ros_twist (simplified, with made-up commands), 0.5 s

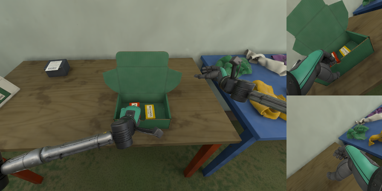R 654 -284 962, 64 64 -42, 71 -71 0, 60, tips 15 9 125, 21 85 125, 4 84 125, -12 85 121, -27 87 109. L 453 31 842, 25 -2 -97, -96 9 -25, 28, tips 15 -25 125, 21 -68 126, 4 -68 126, -13 -69 122, -27 -71 110. Base. Head 0 40. Camera 124 0 1335, 71 0 -71, 0 -100 0

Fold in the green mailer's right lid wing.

right_twist: {linear: {x: 0.014, y: 0.009, z: -0.003}, angular: {x: 0.00, y: 0.00, z: 0.00}}
right_gripper: {position: 0.060}
right_thumb: {thumb_x: 0.000, thumb_y: 0.000, thumb_z: 0.000}
right_index: {index_x: 0.000, index_y: 0.000, index_z: 0.000}
right_middle: {middle_x: 0.000, middle_y: 0.000, middle_z: 0.000}
right_ring: {ring_x: 0.000, ring_y: 0.000, ring_z: 0.000}
right_little: {little_x: 0.000, little_y: 0.000, little_z: 0.000}
left_twist: {linear: {x: -0.001, y: 0.000, z: 0.000}, angular: {x: 0.00, y: 0.00, z: 0.00}}
left_gripper: {position: 0.016}
left_thumb: {thumb_x: 0.000, thumb_y: -0.012, thumb_z: 0.000}
left_index: {index_x: 0.000, index_y: 0.011, index_z: 0.000}
left_middle: {middle_x: 0.000, middle_y: 0.011, middle_z: 0.001}
left_ring: {ring_x: 0.000, ring_y: 0.012, ring_z: 0.000}
left_little: {little_x: 0.000, little_y: 0.011, little_z: 0.000}
cmd_vel: {linear: {x: 0.000, y: 0.000}, angular: {z: 0.000}}
head: {pan: 0.00, tilt: 0.00}
